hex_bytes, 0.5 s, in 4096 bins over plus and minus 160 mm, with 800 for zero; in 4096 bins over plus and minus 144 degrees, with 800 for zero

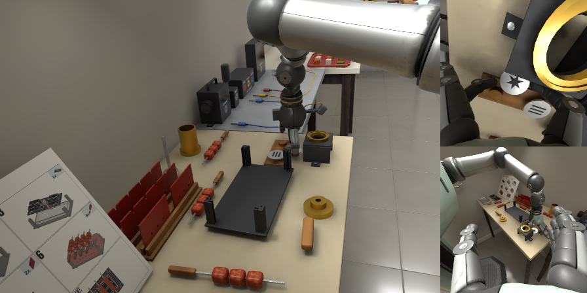R 463 201 958, -83 16 -53, -54 -2 84, 126, tips 0 -75 145, 23 74 147, 0 74 147, -23 74 147. L 157 506 924, 1 100 6, -7 6 -100, 54, tips 0 37 133, 23 -101 131, 0 -34 134, -23 -101 131. Base. Camera 515, -6 46 89, 99 12 0

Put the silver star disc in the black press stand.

80080080080080080000080080080080080080080080080080080080080880182F800800800C6A8007D17E780080C80C8008517C9800800800800800800
